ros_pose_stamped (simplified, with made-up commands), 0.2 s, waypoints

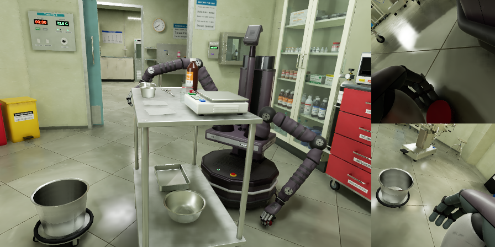R 499 -620 706, 10 17 -98, 88 -48 0, 70, tips 15 -1 140, 21 84 141, 4 85 140, -12 85 136, -27 88 121. L 228 350 17, -1 0 -100, -86 50 0, 57, tips 15 -6 140, 21 -78 141, 4 -78 140, -12 -78 136, -27 -80 120. Camera 1674 704 1074, -77 -57 -28, -61 79 4
right_pose: {position: {x: 0.4995, y: -0.6195, z: 0.7064}, orientation: {x: -0.856, y: -0.508, z: -0.086, w: 0.050}}
right_gripper: {position: 0.0702}
right_thumb: {thumb_x: 0.0151, thumb_y: -0.0006, thumb_z: 0.1398}
right_index: {index_x: 0.0208, index_y: 0.0844, index_z: 0.1407}
right_middle: {middle_x: 0.0038, middle_y: 0.0848, middle_z: 0.1405}
right_ring: {ring_x: -0.0124, ring_y: 0.0854, ring_z: 0.1356}
right_little: {little_x: -0.0272, little_y: 0.0876, little_z: 0.1208}
left_pose: {position: {x: 0.2275, y: 0.3498, z: 0.0168}, orientation: {x: 0.498, y: -0.867, z: 0.000, w: 0.004}}
left_gripper: {position: 0.0567}
left_thumb: {thumb_x: 0.0153, thumb_y: -0.0061, thumb_z: 0.1396}
left_index: {index_x: 0.0210, index_y: -0.0779, index_z: 0.1406}
left_middle: {middle_x: 0.0037, middle_y: -0.0778, middle_z: 0.1402}
left_ring: {ring_x: -0.0123, ring_y: -0.0785, ring_z: 0.1364}
left_little: {little_x: -0.0274, little_y: -0.0796, little_z: 0.1203}

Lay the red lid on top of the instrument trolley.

right_pose: {position: {x: 0.4992, y: -0.6194, z: 0.7067}, orientation: {x: -0.856, y: -0.508, z: -0.086, w: 0.050}}
right_gripper: {position: 0.0699}
right_thumb: {thumb_x: 0.0153, thumb_y: -0.0001, thumb_z: 0.1398}
right_index: {index_x: 0.0209, index_y: 0.0848, index_z: 0.1413}
right_middle: {middle_x: 0.0038, middle_y: 0.0849, middle_z: 0.1405}
right_ring: {ring_x: -0.0124, ring_y: 0.0855, ring_z: 0.1356}
right_little: {little_x: -0.0272, little_y: 0.0879, little_z: 0.1211}
left_pose: {position: {x: 0.2267, y: 0.3448, z: 0.0173}, orientation: {x: 0.499, y: -0.867, z: 0.000, w: 0.005}}
left_gripper: {position: 0.0507}
left_thumb: {thumb_x: 0.0152, thumb_y: -0.0074, thumb_z: 0.1396}
left_index: {index_x: 0.0210, index_y: -0.0729, index_z: 0.1406}
left_middle: {middle_x: 0.0037, middle_y: -0.0728, middle_z: 0.1402}
left_ring: {ring_x: -0.0123, ring_y: -0.0725, ring_z: 0.1354}
left_little: {little_x: -0.0274, little_y: -0.0746, little_z: 0.1203}
